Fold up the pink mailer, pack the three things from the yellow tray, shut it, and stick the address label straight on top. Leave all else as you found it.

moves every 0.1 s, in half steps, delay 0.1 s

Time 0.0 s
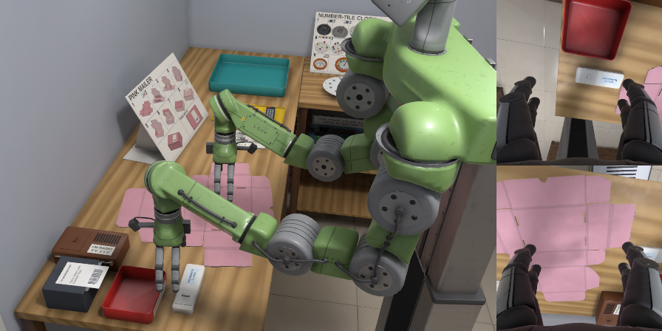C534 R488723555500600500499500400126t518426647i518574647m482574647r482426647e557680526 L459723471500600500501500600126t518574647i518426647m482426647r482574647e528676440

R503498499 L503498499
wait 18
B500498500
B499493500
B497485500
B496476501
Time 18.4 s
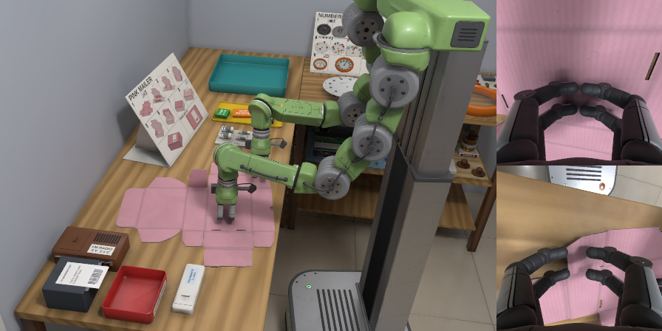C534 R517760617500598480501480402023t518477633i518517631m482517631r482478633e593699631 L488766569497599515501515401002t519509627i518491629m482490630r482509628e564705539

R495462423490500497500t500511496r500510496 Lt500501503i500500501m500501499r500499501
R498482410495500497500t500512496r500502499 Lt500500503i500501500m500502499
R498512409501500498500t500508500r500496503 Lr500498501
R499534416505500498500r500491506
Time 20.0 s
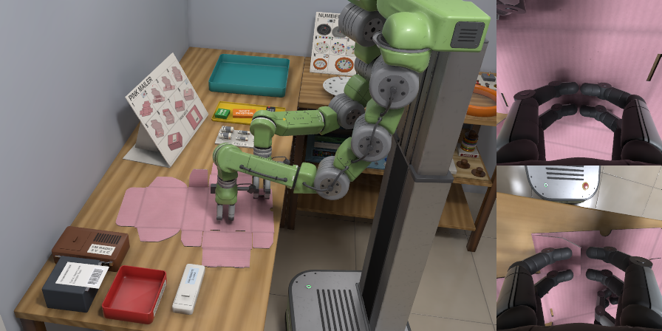C534 R517761588500598481501481402018t519483631i518517631m482517631r482483630e587700630 L488766569497599515501515401001t519509627i518491629m482490630r482509628e564705539

R477428535498502499500
R463460562496502498500
R452490583
R447506596496500498500 Li500499501r500501502
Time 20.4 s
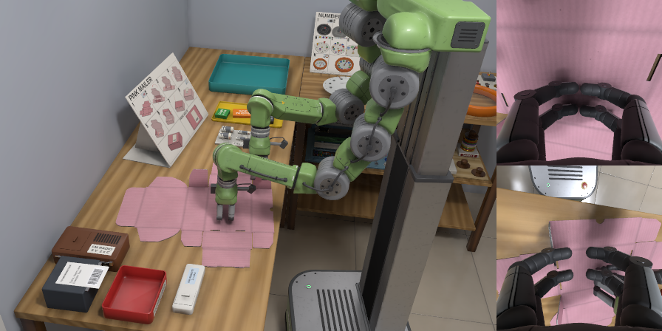C534 R513745595499598479499479402018t519483631i518517631m482517631r482483630e585696630 L488766569497599515501515401001t519509627i518491629m482491630r482509628e564706539

R446510598496500500500
R448510599496500500500 Lm500499500
R448510599498500499500
R446510598498500499500
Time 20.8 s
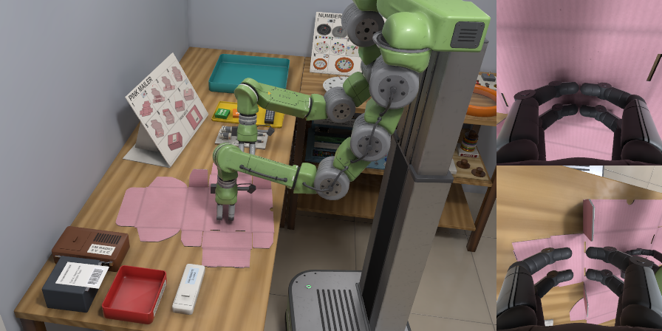C534 R503746614500597476499476403018t519483631i518517631m482517631r482483630e579695631 L488766569497599515501515401001t519509627i518491629m482491630r482509628e564706539

R447516596498500499500
R451532589502500501500
R460552576506500501500 Lm500501500
R475580548513500500500 Lr500500502
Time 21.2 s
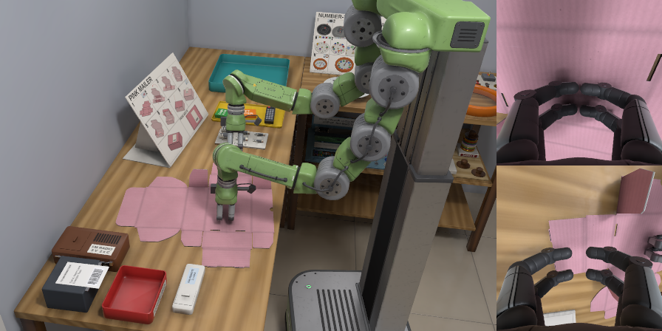C534 R494749634500597474499474403018t519483631i518517631m482517631r482483630e568694635 L488766569497599515501515401001t519509627i518491629m482490630r482509628e564706539

R487592520518500500500 Lt500501503
R496574500
R497544492
R498520483
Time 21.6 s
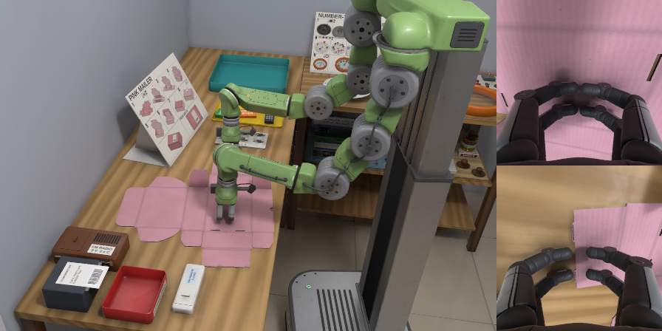C534 R491764640501598482500482402018t519483631i518517631m482517631r482483630e565697636 L488766569497599515501515401001t519508627i518491629m482491630r482509628e564706539

R498508478502502501500 Lr500501502
R500506482r500500501 Lt500502503m500499500
R500502487
R499492488496498498500r500504500
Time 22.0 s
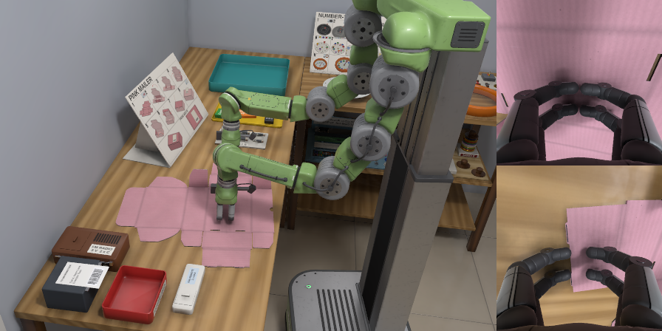C534 R490766638499599483499483401019t519482631i518517631m482517631r482480631e566698635 L488766569497599515501515401001t519509627i518491629m482491630r482509628e564706539

R500480487494498499500r500506500
R500466482492500498500t500503499r500508498 Lt500501503i500500501m500501499r500500502
R500460475489500499500t500504498r500509497 Lm500502499r500499502
R500460466488500498500t500505497r500511496
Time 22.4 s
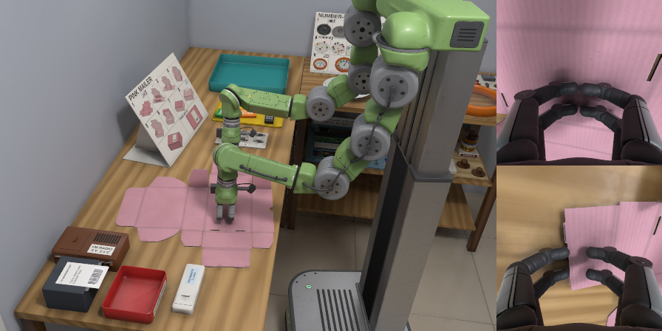C534 R490763638499598481499481402021t519480632i518517631m482517631r482477633e566697635 L488766569497599515501515401002t519509627i518492629m482490630r482509628e564706539

R500464462488498498500r500513495
R500472457490498497500t500500499r500517494
R501482464492498498500t500499501r500519493
R500496496493498496500t500499501r500519494
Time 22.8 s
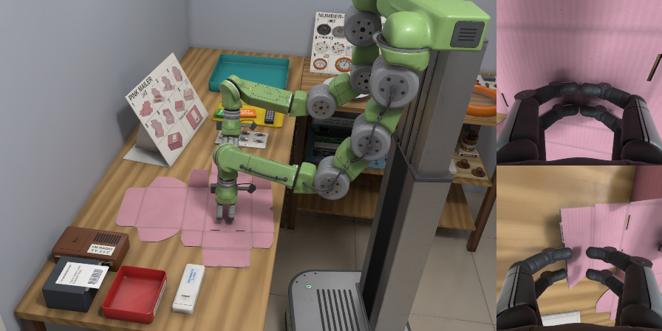C534 R490752633498597475498475403017t519484630i518517631m482517631r482475632e566695635 L488766569496599515501515401001t519509627i518492629m482492629r482509628e564706539

R500516530491496495500r500513497 Lm500499500
R496548554488498498500r500502501
R498572555485500499500r500493504 Lr500501502
R497568532488500501500r500491504 Li500499501m500499501
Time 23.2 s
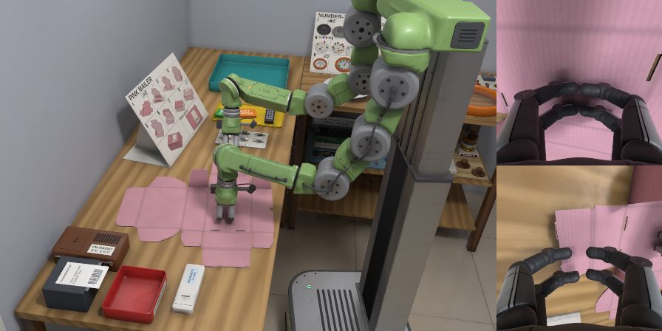C534 R491753635500596470499470405018t519483631i518517631m482517631r482493626e565695637 L488766569497599515501515401001t519508627i518491629m482492629r482508628e564706539

R496544503 Lt500502503
R498520478 Lm500499501r500501502
R500506466
R499502459503500499500
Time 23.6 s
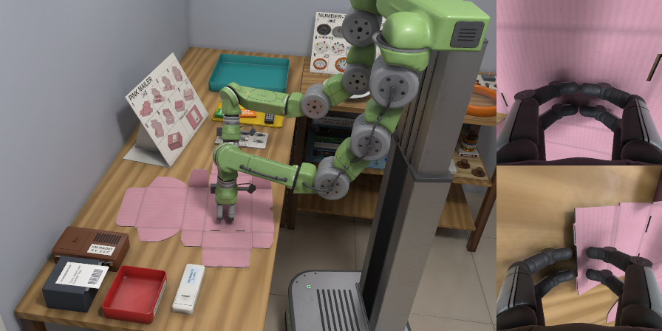C534 R490764639499593464499464407018t519483631i518517631m482517631r482484630e563697639 L488766569497599515501515401001t519509627i518492629m482491630r482509628e564706539

R498500461503500499500
R498496465504500500500
R497490471504500500500e508492489 Le506506497
R496474478507500499500
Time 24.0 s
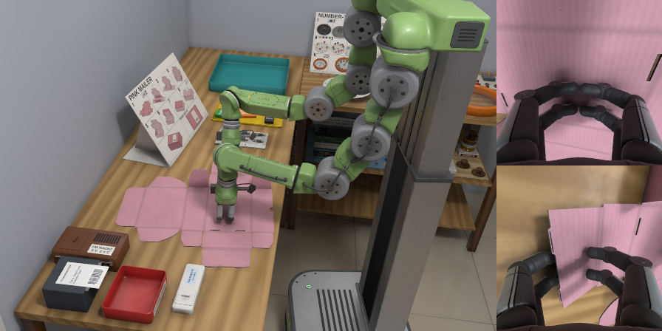C534 R491764631500594466499466406018t519483631i518517631m482517631r482483631e565698636 L488766569497599515501515401001t519508627i518492629m482490630r482509628e564706539

R496460482507500499500
R497450480507500499500
R496444473505500498500
R496440460503500499500
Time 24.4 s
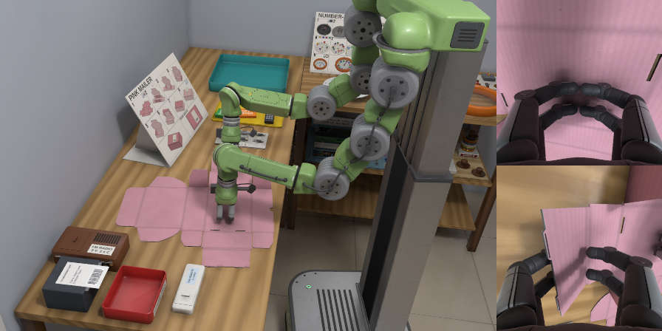C534 R491756627499596471499471404018t519483631i518517631m482517631r482483631e566696634 L488766569497599515501515401001t519508627i518492629m482490630r482509628e564706539

R496438448
R498444436503500499500
R497452424505500498500
R497464415505500498500t500501499
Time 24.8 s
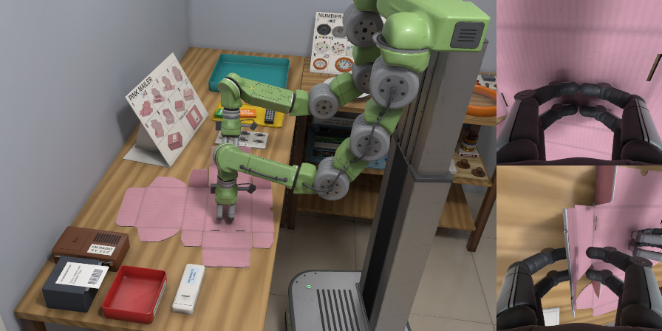C534 R491744617499596473499473404018t519483631i518517631m482517631r482483631e567693632 L488766569497599515501515401001t519508627i518492629m482490630r482509628e564706539

R497474412503500499500
R497478419503500499500
R496472435
R496446464
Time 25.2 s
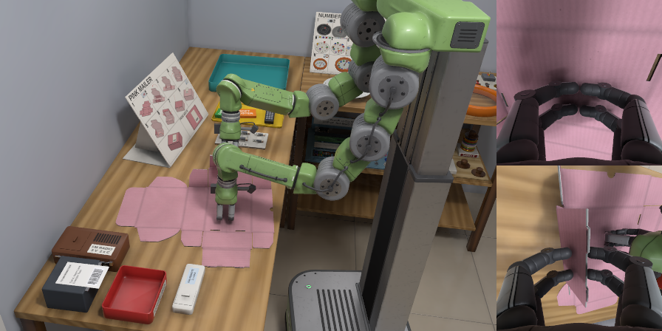C534 R490737600499597477499477403018t519483630i518517631m482517631r482483631e564692627 L488766569497599515501515401001t519508627i518492629m482490630r482509628e564706539

R497428489
R496448503
hold
R496502503
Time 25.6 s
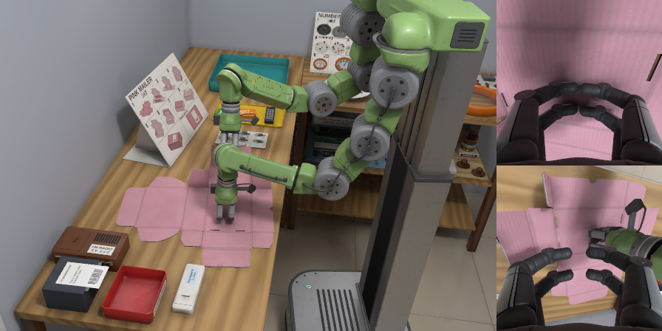C534 R490726596499597477499477403018t519483630i518517631m482517631r482483630e562687625 L488766569497599515501515401001t519508627i518492629m482490630r482509628e564706539

hold
Rt500503500i500496499m500496499r500503500 L510524503
Rt500504500i500495499m500495499r500505500 L507486499506504497500t500504503i500497501m500498500r500503502
R497510494502500501500t500504501i500495500m500495500 L503446495t500507504i500494502m500495501r500506503
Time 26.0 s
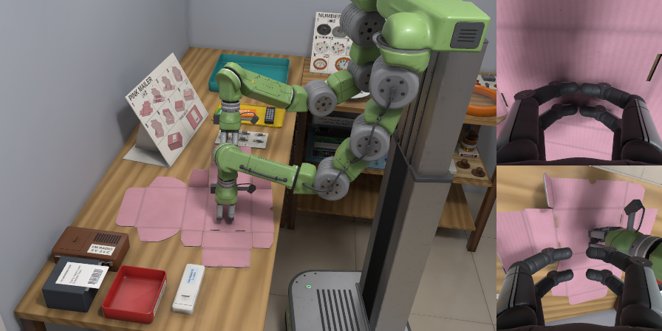C534 R490726596500597477499477403016t519484630i518517631m482517631r482484630e562687625 L488766569497599515501515401001t519508627i518491629m482490630r482509628e564706539

R495538470506500501500t500499500i500499500m500499500r500501500 L483418473507502499500t500507502i500493501m500493500r500507502
R496568448508500502500t500502498i500494497m500494497r500506497 L471422448507502499500r500506501
R495590445508500502500t500501500i500498500m500498500r500502500 L458450426507502499500m500497500e457472479
R496602457505500503500t500502499i500496498m500496498r500504498 L446476413507502499500i500498500
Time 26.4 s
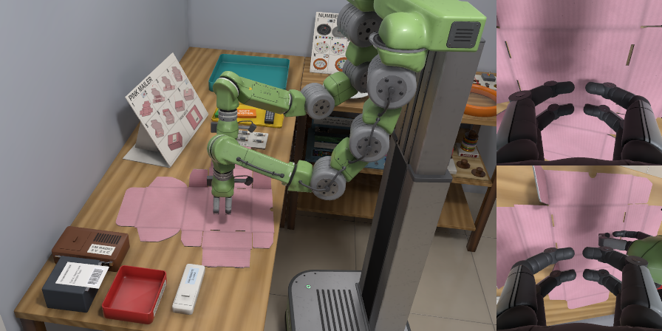C534 R488733591500598480499480402009t519487630i518512630m482512630r482488630e561690623 L485754565499598519499519402015t519516630i518485631m482484630r482515631e561704538

R498610470t500505497i500492496m500492496r500508496 L440490407507500499500
R501610480t500501500i500499500m500499500r500501500 L440494407507500499500
R501590489t500500502i500503503m500503503r500497503 L441492410507500499500
R503570495r500496503 L446502415504500500500
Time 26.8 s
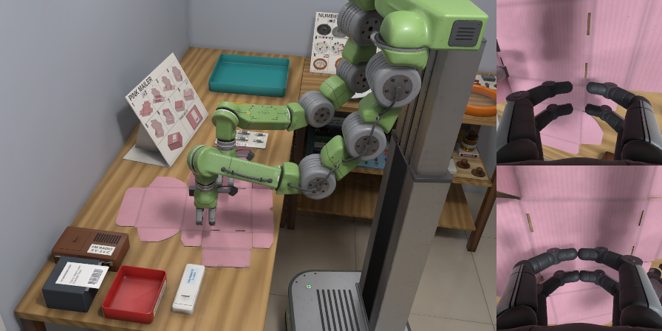C534 R488754584500599483499483401000t519491628i518506627m482507628r482493628e561695621 L473750546500597524499524403018t519517630i518483631m482483630r482517631e550699532

R504552497t500499501 L459534433503500499500
R504544500 L475560457502500501500
R502538501i500501500m500501500r500499500 L491548479
R504540502 L498520495
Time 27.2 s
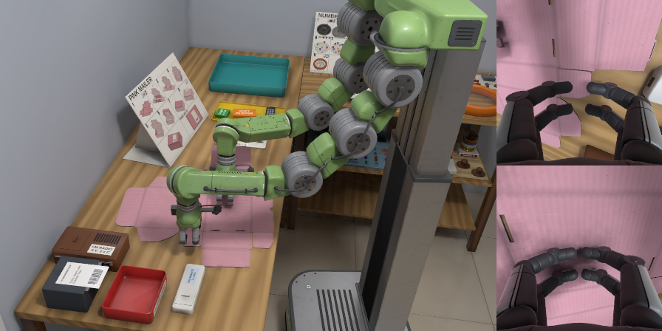C534 R487766583499599483499483401004t519490629i518510631m482510631r482491630e561697620 L464756533501596528499528404018t519517630i518483631m482483630r482517631e540693526

R505540503t500498503
R505540503t500497504r500497503
Rt500497505r500496504
Rt500496506
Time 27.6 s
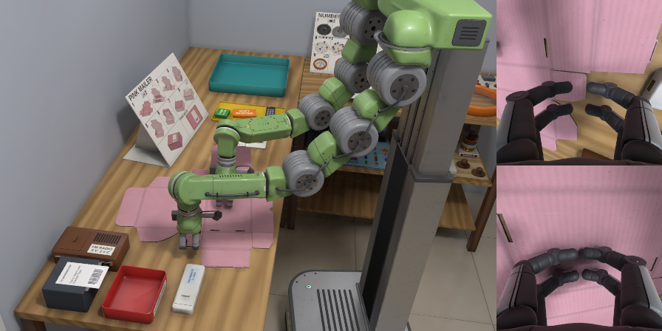C534 R487766583497599484499484401004t519491627i518511630m482511631r482492628e560697620 L464758532500596528499528404018t519517630i518483631m482483630r482517631e539692525

Rr500495505
Rt500495507
Rt500494508r500494506 L495504502
Ri500500502r500493506 L491506500
Rt499493509 L491506500
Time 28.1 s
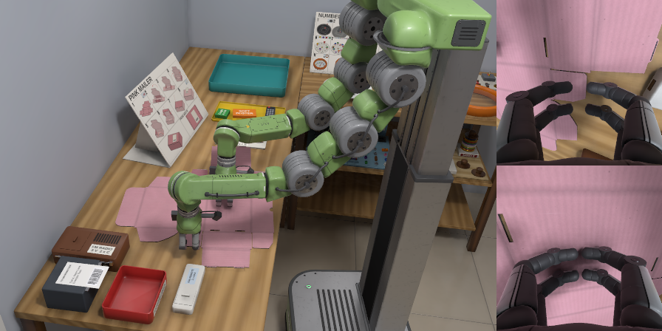C534 R487766583497599485499485401003t519491627i518511630m482511631r482492628e560697620 L464758532500596527499527404018t519517630i518483631m482483630r482517631e539693525

Rr500492507
Rt499492509
Rt499492509i500501501r500491507
Rt499491510 L496504500
Rt499490510r500490507 L495518502491500500500
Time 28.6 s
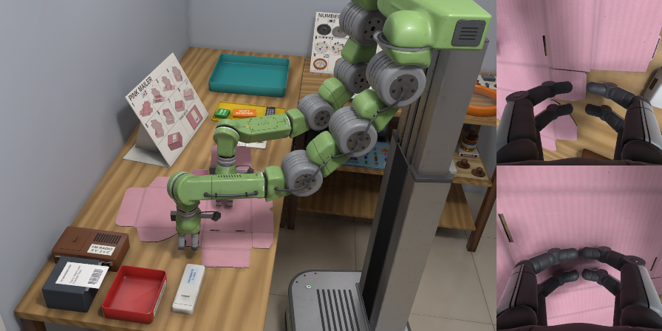C534 R487766583498599484499484401003t518491628i518511631m482511631r482492629e559697620 L464759532500596527499527404018t519517630i518483631m482483630r482517631e539692525

Rr500490508 L494536503480500499500
Rt499489511r500489508 L495542504482500500500
L494534506491500500500
Rt500488511r500488508 L498524512
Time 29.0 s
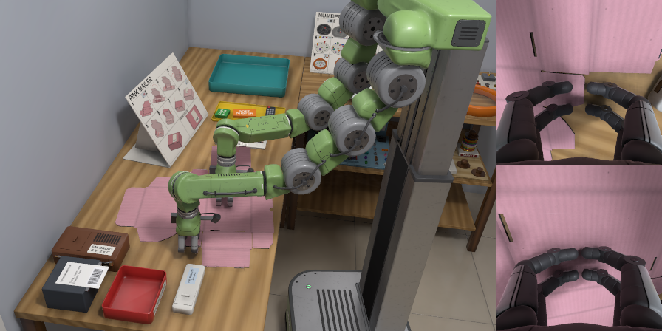C534 R487766583498599484499484401003t518491629i518511631m482511631r482492629e559697620 L463765532500598518499518402018t519517630i518483631m482483630r482517631e538692528

Rt500487511r500487508 L494510520
L497508519t500501501
Rt500487511i500500499r500487508 L497504514
Rt499487511 L499496511
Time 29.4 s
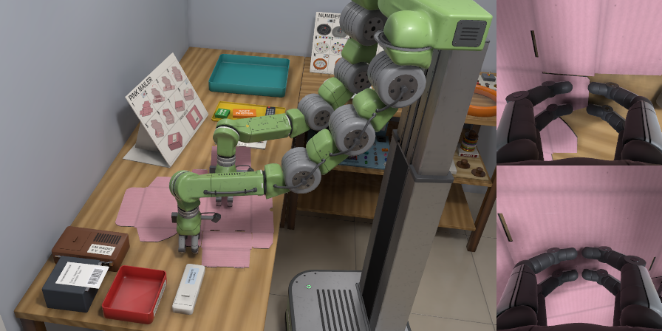C534 R487766583498599484499484401005t519490629i518511631m482511631r482490630e559697620 L463766534499599517499517401020t519519630i518483631m482483630r482519631e538692529

Rt499487512r500487508 L498484512505500498500t500497500r500497500
L497468519508500497500t500496499r500495499
Rt499486512 L498456526510500498500t500494498r500494498
Rt500488510r500490507 L497452544512500499500t500492497r500492497
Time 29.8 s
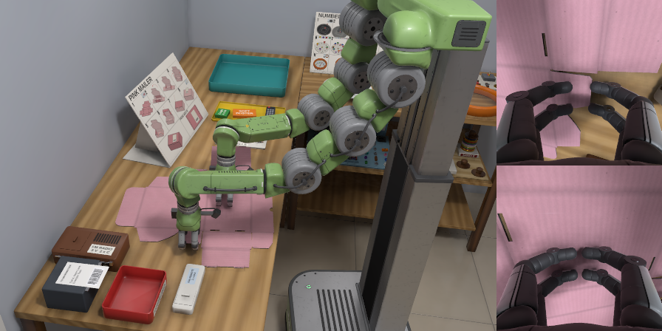C534 R487765583498599484499484401005t518490630i518511630m482511631r482490630e559697620 L463760535500598520499520402023t519522633i518483631m482483630r482522633e539693529

Rt500498502i500497498m500496498r500501500 L498454564513500498500t500491496r500491496
Rt500502499i500494497m500493496r500506497 L501470584t500494497i500502499m500502499r500494497
Rt500503499i500492496m500491495r500509496 L501494596504502497500t500495499i500505498m500505498r500494498
Rm500495497r500506498 L502520591496500498500i500507497m500506497
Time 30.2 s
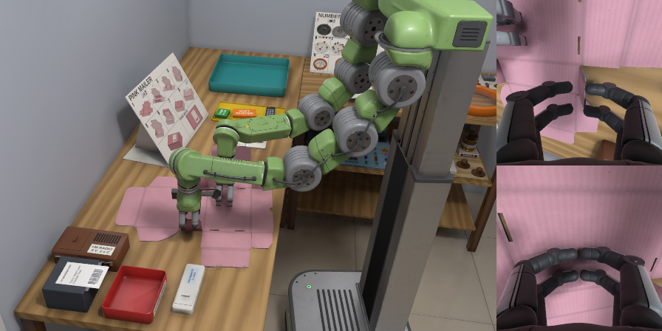C534 R487766583498599485499485401000t518492627i518508628m482507628r482492628e559697620 L463750547499597525498525403014t518514626i518484630m482484630r482513626e539692531

Rt500500502i500498500m500499500r500502501 L500540581494500499500m500505497r500499502
Ri500501501m500501501r500500502 L499556567494500499500t500504504i500496502m500496502r500506505
Rt500498503i500502501m500501501r500499502 L497560553496500500500t500503502r500506504
Ri500502501m500502501r500498503 L498548533r500506503
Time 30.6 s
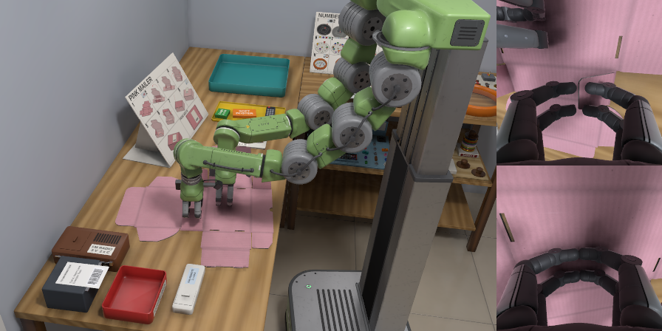C534 R487766584497599485498485401000t519493626i518506628m482507629r482494627e560697620 L464757563500598520498520402013t519515630i518487629m482487629r482514630e539692539

Rt500497504i500502502r500498503 L498520512r500503501
Ri500502502r500497503 L496476498500500500500i500499500
Rm500501501 L500438491
Ri500503502 L509420482
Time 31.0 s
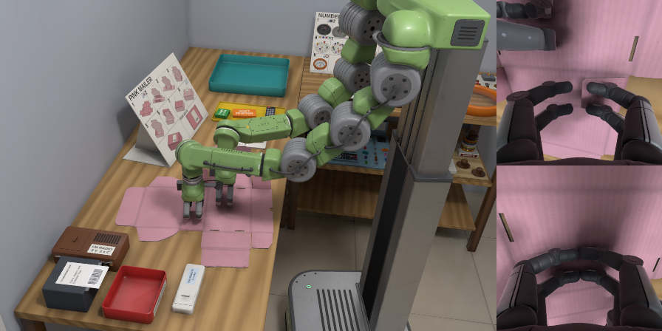C534 R487766584497599485498485401000t519492626i518507628m482509629r482493627e560697620 L464758566500598519498519402018t519517631i518483631m482484631r482518631e539692541

Rm500501501 L526424473r500499500
L551452459
Rr500497503 L575486447501500498500
Rt500497504m500502501 L590508441
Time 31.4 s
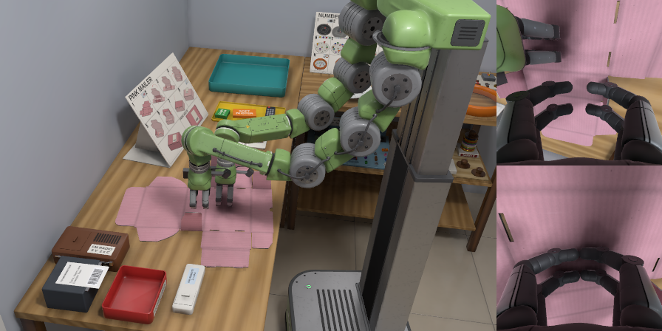C534 R487766584497599485499485401000t519492626i518508629m482509630r482493627e560697620 L472745559499598519498519402018t519517631i518483631m482484631r482517631e545695538

L594514439
L594514439501500498500
L594514439
L593514440
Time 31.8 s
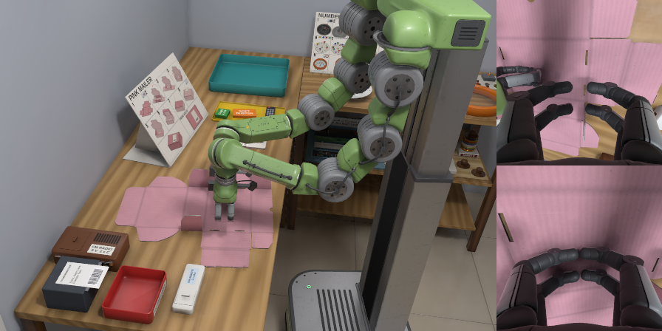C534 R487766584497599485499485401000t519492626i518508629m482509630r482492627e560697620 L491746547499598520499520402018t519517631i518483631m482484631r482517631e563703533

L593516440
R507538499 L589526443
L583538446
L558566463497500496500
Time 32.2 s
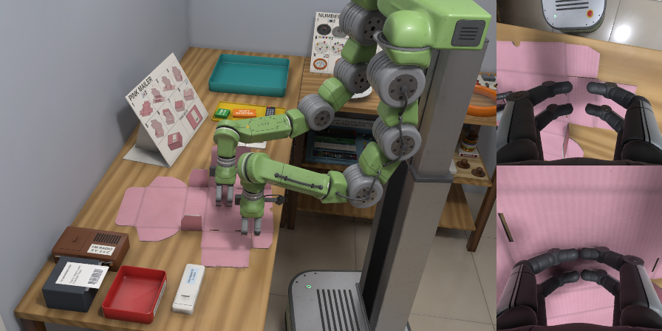C534 R487766583497599485499485401000t519492626i518508629m482510630r482492627e559697620 L510750535499598520499520402018t519517631i518483631m482484631r482517631e582706531

L530592482495500497500
L507584495
L498554504
L495524513
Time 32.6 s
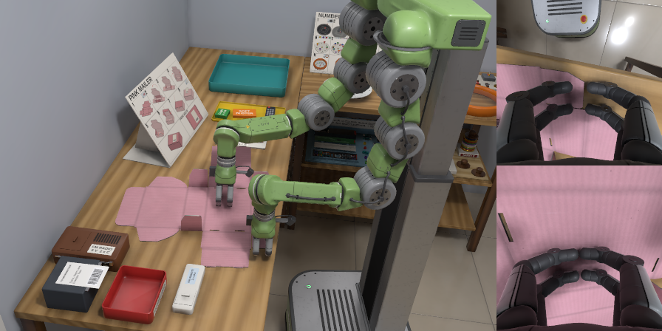C534 R487766583497599485499485401000t519492626i518508629m482510630r482492627e559697620 L516765532500598518499518402018t519517631i518483631m482484631r482517631e591708533

L497510523
L498508521r500501501
L497506514
Rm500500501 L498496512t500498501
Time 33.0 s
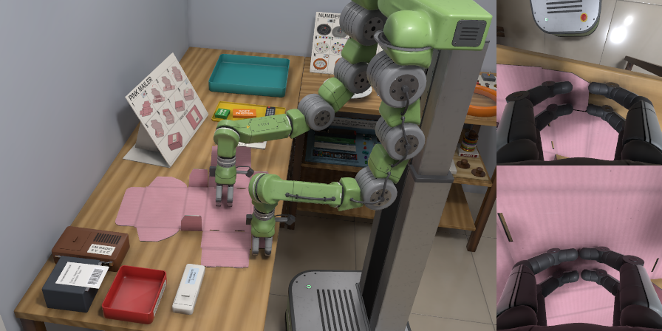C534 R487766583497599485499485401001t518491627i518508629m482510630r482492627e559697620 L516766534499599517499517401021t519519630i518483631m482484631r482519631e592708532

Rt500499504i500501501m500499500r500500503 L498484512505500498500t500497501r500497500
Rt500500503r500500502 L497468519508500497500t500495500
L498456526510500498500t500493498r500493498
Rt500499503 L497450544512500499500t500491497r500492497
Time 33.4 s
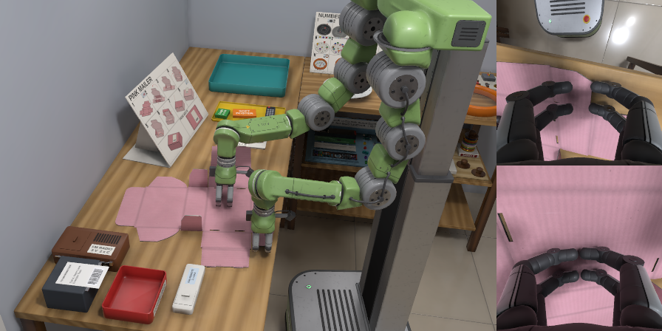C534 R487766583497599485499485401001t519491627i518508629m482509630r482492627e560697620 L516761535500598519499519402024t519523634i518483631m482484631r482523633e592708532

L498452564512500499500t500489495r500490495
L495464581t500489495r500489495
Ri500500501 L496486593t500486496r500498499
Rt500500503 L496518593499500497500t500491500r500504503
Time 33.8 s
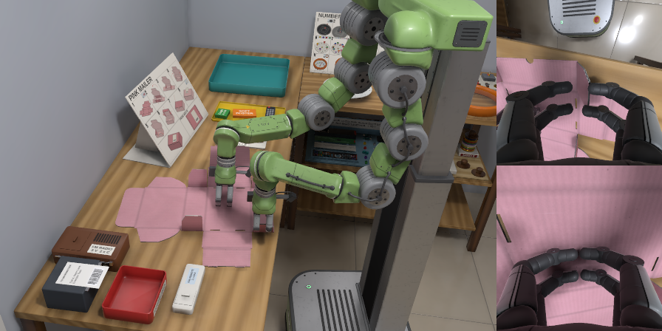C534 R487766583497599485499485401001t518491627i518508629m482509630r482491628e559697620 L516750546499597524498524403016t519515626i518483631m482484631r482510626e591707532

L497540582495500497500t500498504r500509507
Ri500500501 L496552568496500500500t500503503r500507505
Rt500498504i500501501r500498503 L497558553497500501500t500504503r500503501
Rm500501500 L498546533t500505503r500501500
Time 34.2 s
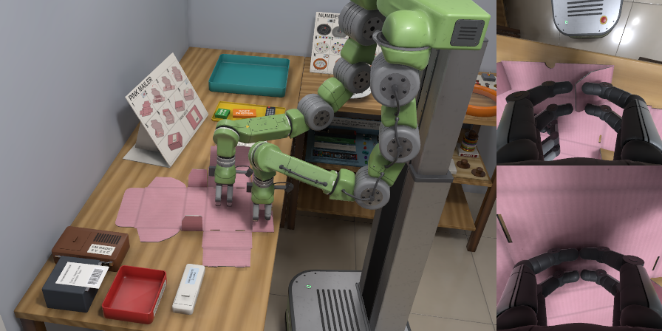C534 R487766584497599485499485401000t519492627i518508629m482509630r482492627e559697620 L516756561500598520498520402012t519511629i518483631m482484631r482517631e590708532

L498522512500500500500t500504501
Ri500502501 Lt500503500
Lr500499500
hold
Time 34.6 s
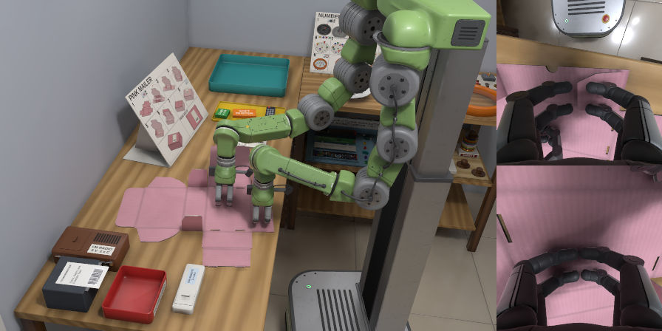C534 R487766584497599485499485401000t519492627i518508629m482510630r482492628e559697620 L517762565500598519498519402018t519516631i518483631m482484631r482517631e590708532

Rt500497504
Rr500497503
L496502498
Lr500500499
Rt500498503i500501501r500498502
Ri500500501r500499502
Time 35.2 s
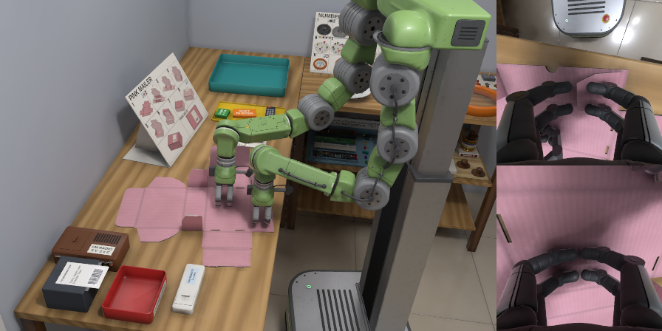C534 R487766583497599485499485401001t519492627i518509629m482510630r482492628e559697620 L517762565500598519498519402018t519517630i518483631m482484631r482516630e590708532

Rt500499503m500499500 Lr500500501
L496488498t500496500i500505500m500505500r500496501
L499454497500498500500t500495500
L506424494i500505500m500505500r500495500
L522418484500498500500t500499499i500503498m500503498r500497498
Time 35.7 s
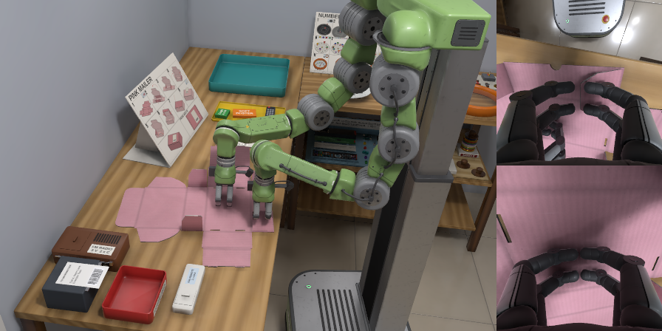C534 R487766583497599485499485401001t519492627i518509629m482509630r482492628e559697620 L517758564499598519499519402012t519514630i518486631m482487631r482514631e590708532

L541436470502498501500t500494496i500511493m500511493r500488493
L567472454502498501500t500489493i500517489m500517489r500483489
L577510448502498501500t500502502i500499502m500498502r500501502
Rm500501500 L561542458502500501500t500504504i500494505
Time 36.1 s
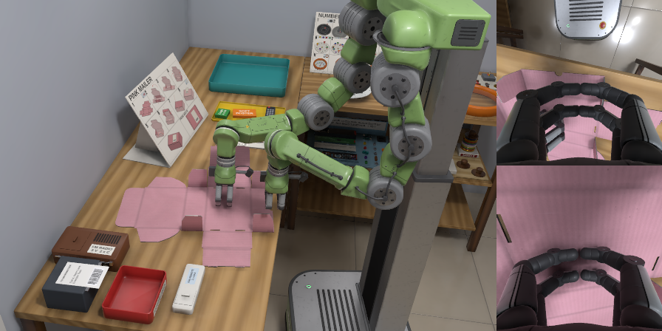C534 R487766583497599485499485401001t519492627i518509629m482509630r482492628e559697620 L528745558497598520500520402000t519507627i518495626m482494627r482507627e598706530

Ri500501501 L526554473
L484544487500500500500
L457520495
Ri500500501 L442490499
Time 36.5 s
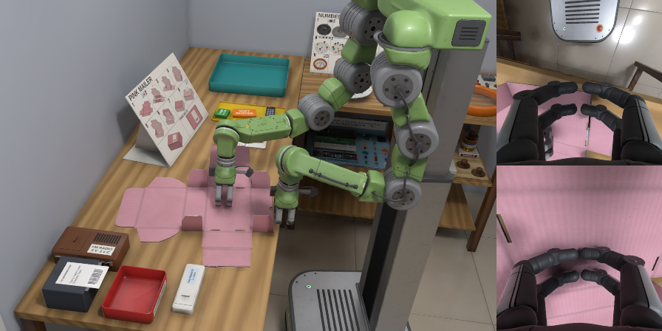C534 R487766584497599485499485401001t519492627i518509629m482510630r482492628e559697620 L531753553496598521500521402006t519511631i518490631m482489630r482510630e609705530

Rm500499500 L437470499
Ri500500501 L428470498r500503503
Rm500500501 L423480500r500504503
Rt500497503i500501501m500501500r500498502 L419492500r500505504
